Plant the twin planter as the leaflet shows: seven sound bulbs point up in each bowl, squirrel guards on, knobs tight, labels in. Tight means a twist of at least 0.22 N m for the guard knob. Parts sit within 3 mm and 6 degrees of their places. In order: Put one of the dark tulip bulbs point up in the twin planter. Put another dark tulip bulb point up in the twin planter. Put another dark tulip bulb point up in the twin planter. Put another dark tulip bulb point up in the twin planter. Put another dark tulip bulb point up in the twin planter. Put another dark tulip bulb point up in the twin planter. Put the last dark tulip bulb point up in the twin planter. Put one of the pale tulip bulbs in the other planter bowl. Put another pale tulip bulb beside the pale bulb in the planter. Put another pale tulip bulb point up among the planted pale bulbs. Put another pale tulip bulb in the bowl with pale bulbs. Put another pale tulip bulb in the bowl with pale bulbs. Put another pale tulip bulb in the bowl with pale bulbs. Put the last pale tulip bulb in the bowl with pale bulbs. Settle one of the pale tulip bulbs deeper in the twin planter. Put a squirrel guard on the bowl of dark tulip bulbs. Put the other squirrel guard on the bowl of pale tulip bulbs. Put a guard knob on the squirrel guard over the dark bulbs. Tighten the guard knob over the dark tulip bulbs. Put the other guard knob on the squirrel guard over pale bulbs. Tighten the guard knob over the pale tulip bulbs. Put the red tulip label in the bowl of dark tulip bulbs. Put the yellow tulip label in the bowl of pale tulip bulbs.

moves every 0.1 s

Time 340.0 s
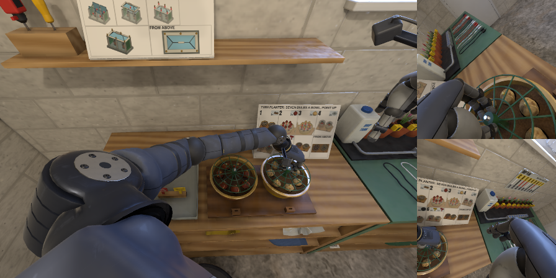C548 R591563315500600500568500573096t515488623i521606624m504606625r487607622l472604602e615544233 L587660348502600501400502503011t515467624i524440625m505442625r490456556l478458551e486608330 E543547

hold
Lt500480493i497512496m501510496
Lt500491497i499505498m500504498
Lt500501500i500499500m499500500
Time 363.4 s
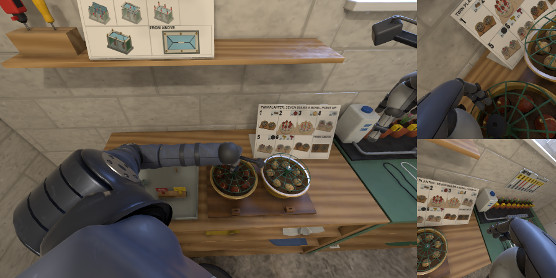C548 R591563315500600500568500573096t515488623i521606624m504606625r487607622l472604602e616544233 L527655351500600500465500406054t514490624i524421625m507421625r490460566l478461560e438612326 E543547

L501499519t500497500
L505499516t502494500
L509499513t503492500
L513499509t505491500
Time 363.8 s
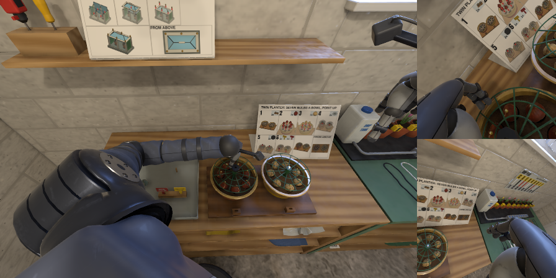C548 R591563315500600500568500573096t515488623i521606624m504606625r487607622l472604602e616544233 L529655357499600499464499407053t510489624i524421625m507421625r490460566l478461560e439610328 E543547

L516499504t507491500
L517500498t508493500
L516501491t509498500e514505501
L511500487t507503500
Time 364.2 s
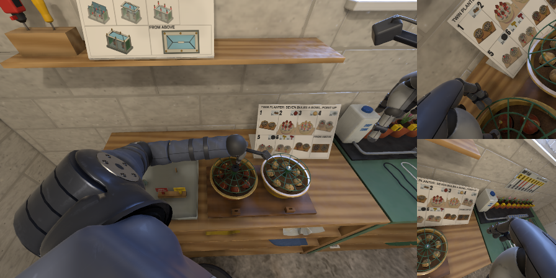C548 R591563314500600500568500573096t515488623i521606624m504606625r487607622l472604602e615544233 L535655356500600499464499407043t518479624i524421625m507421625r490460566l478461560e444611328 E543547

L506500485t505506501
L500500486t501506501
L495501486t499506501
L491501490t496504500
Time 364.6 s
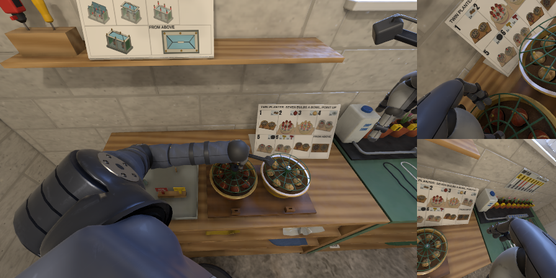C548 R591563315500600500568500573096t515488623i521606624m504606625r487607622l472604602e615544233 L535655351500600499465499407048t521483624i524421625m507421625r490460566l478461560e445613327 E543547

L487501493t494504500
L485500499t492503500
L485499504t492501500
L487499510t491499499
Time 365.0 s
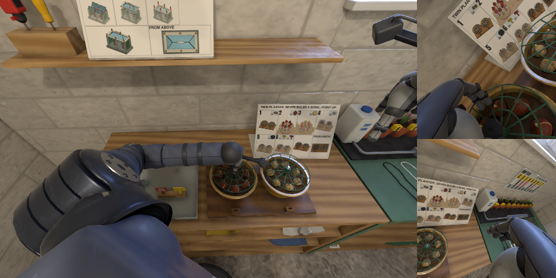C548 R591563315500600500568500573096t515488623i521606624m504606625r487607622l472604602e615544233 L529655350500600499465499406056t518491625i524421625m507421625r490460566l478461560e439612327 E543547

L491500511t491496499
L497500497t494493499
L502500481t497491500
L504500482t501494500
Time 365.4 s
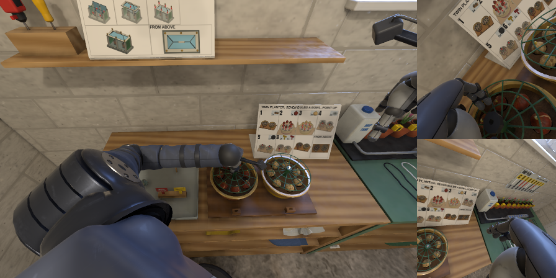C548 R591563314500600500568500573096t515488623i521606624m504606625r487607622l472604602e616544232 L528655346500600499464499407050t510485624i524421625m507421625r490460566l478461560e438612325 E543547

Lt504499500
L500500498
hold
hold
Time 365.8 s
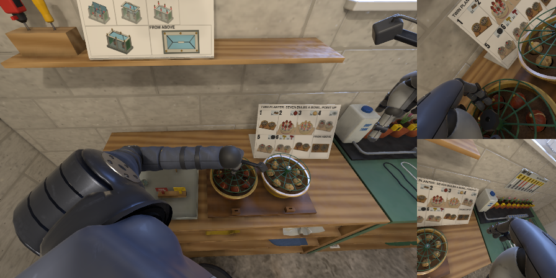C548 R591563315500600500568500573096t515488623i521606624m504606625r487607622l472604602e615544233 L529655346500600499465499406050t514485624i524421625m507421625r490460566l478461560e439613325 E543547

hold
L500500500501486500500t501498500i500501500m500501500
L500499500501473500500t501493500i499503500m500503500r500500499l500500499e523516492
L500499499500468500500t501498500i500501500m500501500r500499500
